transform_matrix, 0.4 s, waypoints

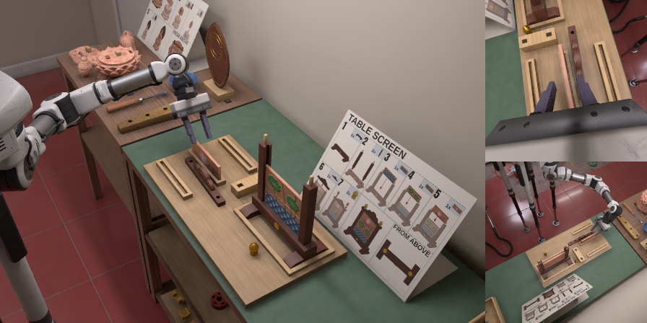R 751 -159 126, -24 -53 -81, -91 41 0, 40. Base. Camera -207 -950 1043, 64 43 -63, 56 -83 0
matrix: -0.336 -0.910 -0.243 0.751 -0.740 0.414 -0.529 -0.159 0.582 0.002 -0.813 0.126; gripper: 0.040
base: 0.000 0.000 0.000

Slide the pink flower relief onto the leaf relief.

matrix: -0.337 -0.910 -0.240 0.754 -0.741 0.414 -0.529 -0.155 0.581 -0.001 -0.814 0.124
